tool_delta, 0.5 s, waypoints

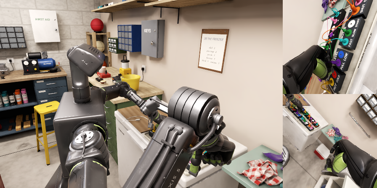R 146 318 348, 0 100 0, 71 0 71, 12, tips 18 28 107, 17 66 108, 6 44 74, -10 40 66, -21 39 60. L 137 607 970, 0 93 36, -100 0 1, 0, tips 18 -37 106, 19 -54 108, 6 -43 74, -10 -40 66, -22 -39 59. Base. Camera 686, 0 34 94, 100 0 0

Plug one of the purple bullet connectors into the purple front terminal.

R500499500500499501500t500499500i500500500m500500500r500500498l500500500 L507501518500500500500t501492495i502508495m500500497r500500497l501500498 B500501500
